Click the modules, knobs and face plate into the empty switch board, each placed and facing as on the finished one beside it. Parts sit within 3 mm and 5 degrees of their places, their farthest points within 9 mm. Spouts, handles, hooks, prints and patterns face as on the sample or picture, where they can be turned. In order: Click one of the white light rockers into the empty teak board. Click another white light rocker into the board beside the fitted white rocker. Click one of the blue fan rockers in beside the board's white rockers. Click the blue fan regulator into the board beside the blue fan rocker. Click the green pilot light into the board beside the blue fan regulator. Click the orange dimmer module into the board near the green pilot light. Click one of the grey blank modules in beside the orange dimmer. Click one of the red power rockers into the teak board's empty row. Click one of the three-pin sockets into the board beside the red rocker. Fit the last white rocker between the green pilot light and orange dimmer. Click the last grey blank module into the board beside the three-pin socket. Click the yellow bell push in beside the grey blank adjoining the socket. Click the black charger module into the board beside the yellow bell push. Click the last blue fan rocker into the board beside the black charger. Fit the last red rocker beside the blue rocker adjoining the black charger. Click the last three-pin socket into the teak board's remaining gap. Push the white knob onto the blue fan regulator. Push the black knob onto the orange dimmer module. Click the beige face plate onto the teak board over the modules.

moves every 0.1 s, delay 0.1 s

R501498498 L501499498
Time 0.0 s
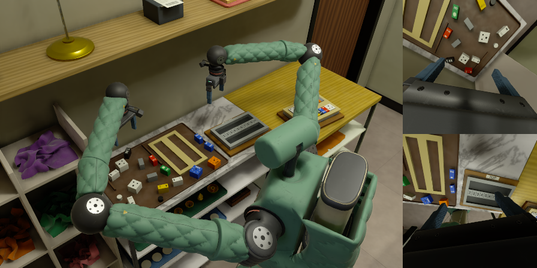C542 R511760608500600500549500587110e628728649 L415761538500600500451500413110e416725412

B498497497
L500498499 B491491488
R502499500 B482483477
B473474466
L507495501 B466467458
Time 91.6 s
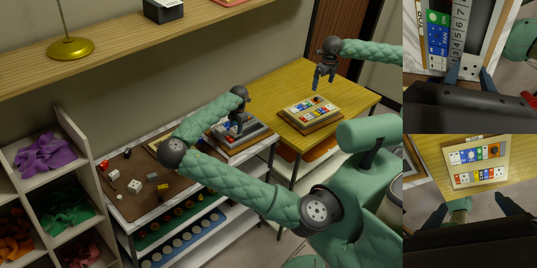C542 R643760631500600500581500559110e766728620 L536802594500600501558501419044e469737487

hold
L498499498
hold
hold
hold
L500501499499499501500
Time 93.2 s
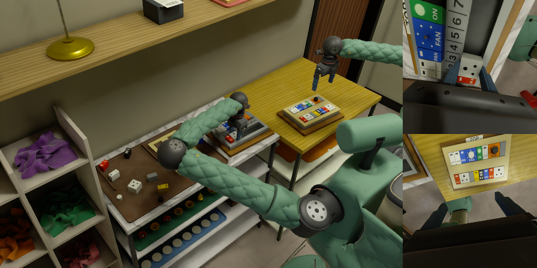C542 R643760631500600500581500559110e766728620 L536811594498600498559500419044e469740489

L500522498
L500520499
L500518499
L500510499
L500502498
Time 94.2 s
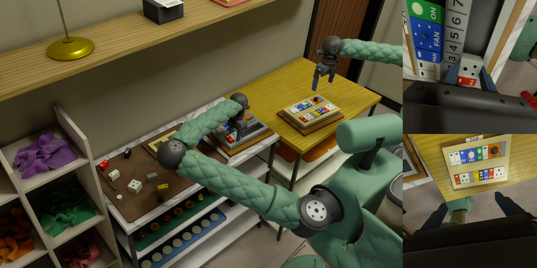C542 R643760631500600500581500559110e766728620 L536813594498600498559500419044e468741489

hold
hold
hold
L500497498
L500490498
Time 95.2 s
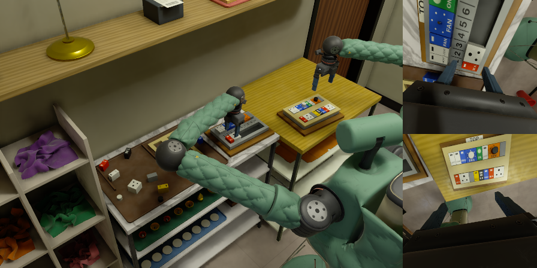C542 R643760631500600500581500559110e766728620 L531803592498600498563500422059e468737484

L442495475501478500500e489509458
L440497474501477500500e490510458
L441499474500478500500e492511461
L441499475500478500500e494510464
L440499474500478500500e495511465
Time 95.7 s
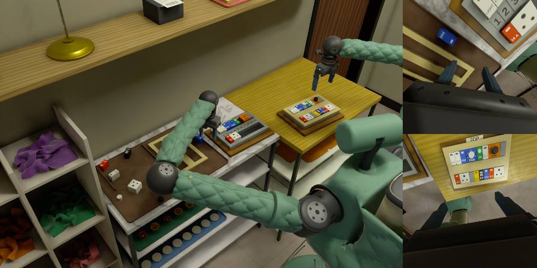C542 R643760631500600500581500559110e766728620 L498800578499600498590500455059e463740460

L440498474501478501500e496511468
L440500474501477501500e497512471
L440499474500477500500e498511474
L442499474500478500500e499510478
L442499475500478501500e500508480
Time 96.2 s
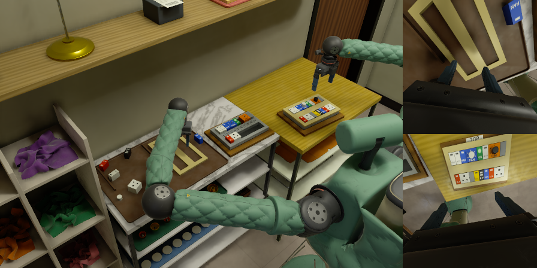C542 R642760630500600500581500559110e766728620 L466800565500600499600500496059e461746440

L440499475500478501500e500508483
L441498475501478501500e500507486
L442498475501478500500
L443498475500478500500
L442499475500478501500
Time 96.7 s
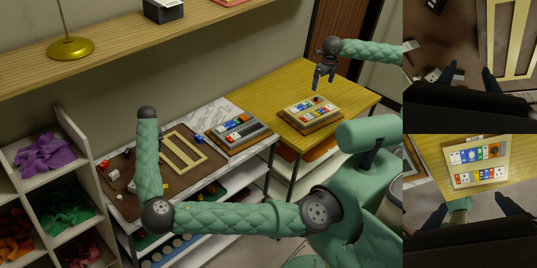C542 R642760630500600500581500559110e766728620 L434800552501600500593500536059e461750428

L442499476500478501500e500501500
L441500475500477500500
L445501477500479500500
L451508479500482501500
L462514484500486501500
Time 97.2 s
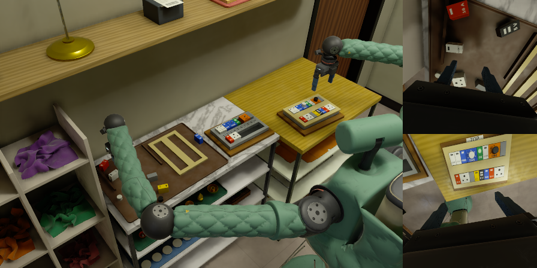C542 R642760630500600500581500559110e766728620 L403801539501600500572499570059e461753426

L477516490500491501500
L490513496
L498507498
L501501499
hold
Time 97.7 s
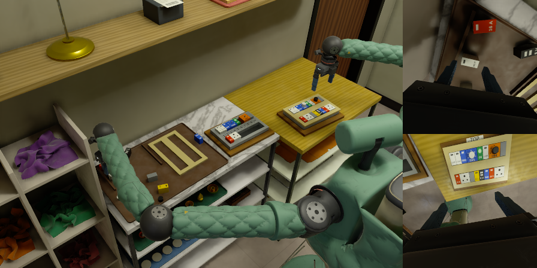C542 R642760630500600500581500559110e766728620 L394808535501600500564500577059e460756426

hold
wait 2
L502498501
L503497501
L503497501
hold
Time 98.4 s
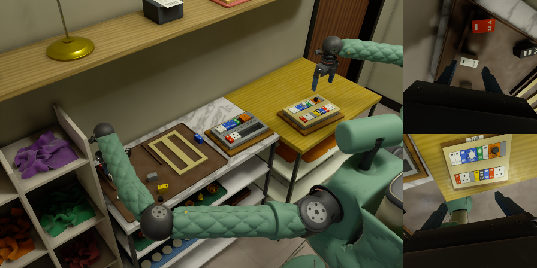C542 R642760630500600500581500559110e766728620 L394808535500600500564500577059e460756427

hold
L501506498e499499506
L500515498
L500517498
L501515499
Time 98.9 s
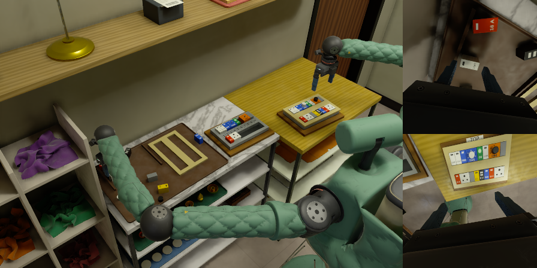C542 R642760630500600500581500559110e766728620 L394813535500600500564500577059e460756426

L501508499500500501500
L502504499500500501460
L502500500500501500460
L502498500500501500460
L501498500500500500460
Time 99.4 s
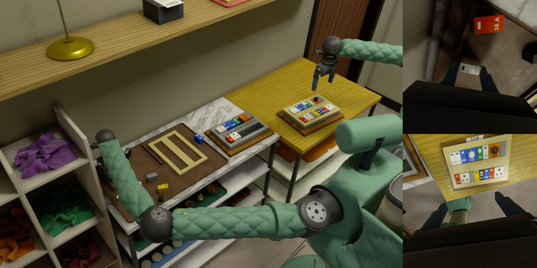C542 R642760630500600500581500559110e766728620 L394817535500600500564500577044e460758426

L501497500500499500490
L501490500500500500490
L502480500500500500490
L504467501
L509459504500502500500
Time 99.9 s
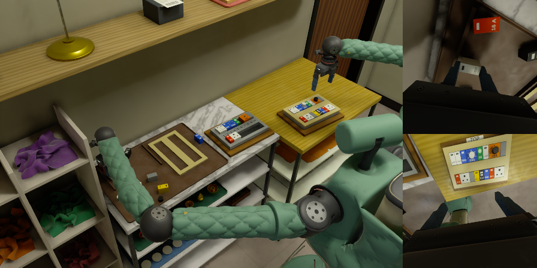C542 R642760630500600500581500559110e766728620 L394812535500600500564500577044e460757426

L525463514500508500500e501485511
L542473525500514500500
L552485531499518501500
L554494532500519500500
L556499533500519499500e499494518
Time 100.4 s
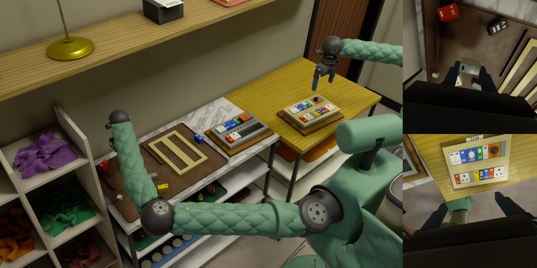C542 R642760630500600500581500559110e766728620 L409798544499600500577501564044e461751428

L556499532500519499500e499492521
L555498532500520500500e499493524
L555498533500520500500e499494527
L555498532500519499500e499494530
L556498533500519499500e500492532
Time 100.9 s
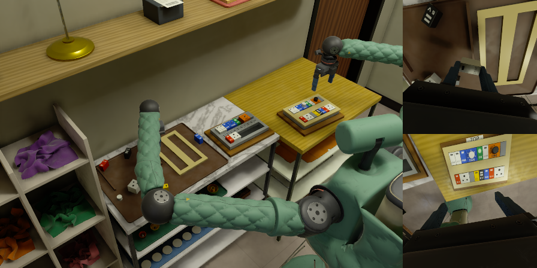C542 R642760630500600500581500559110e766728620 L438799562499600500594501533044e461748437

L555499532501519499500e501491534
L555498532501520500500
L555498532500520500500
L555499533500520500500
L554499532500519499500e505493542
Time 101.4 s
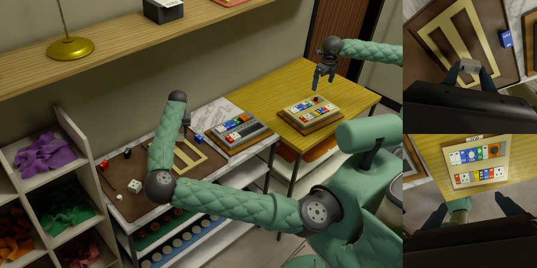C542 R642760630500600500581500559110e766728620 L471799581499600500600501493044e461743453

L555498532500519499500e507492545
L555498532500519500500e508493546
L554499531501519500500e509497547
L554498531501520499500e511497548
L553499531500520499500e514497550
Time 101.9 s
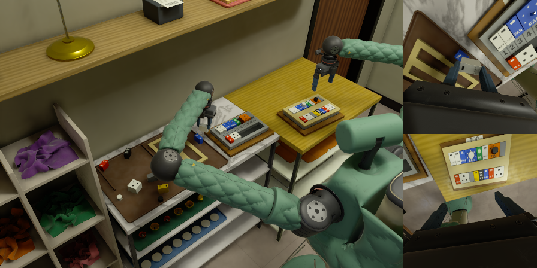C542 R643760631500600500581500559110e766728620 L500798599499600500591501459044e465739475

L554499532500520500500e516498552
L553499531501519500500e518499551
L553498531501519500500
L552499530501518500500
L546501526500515499500
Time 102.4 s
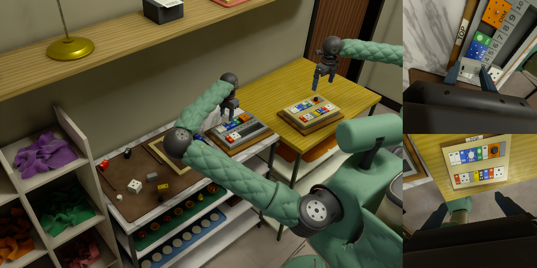C542 R643760631500600500581500559110e766728620 L529798617499600500570500429044e474736499

L538503521500511499500e519504538
L526504514501506500500
L516505508501503500500
L506503503
hold
